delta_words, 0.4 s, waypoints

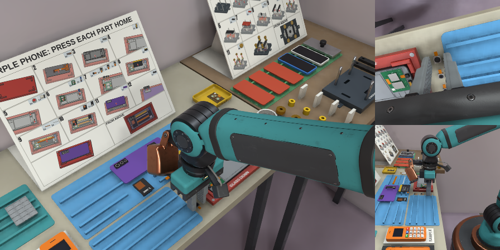R 23 694 499, 0 100 0, -73 0 -68, 20. Camera 702, 0 68 73, 100 0 0

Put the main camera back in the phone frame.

R down 3 tipaway 0
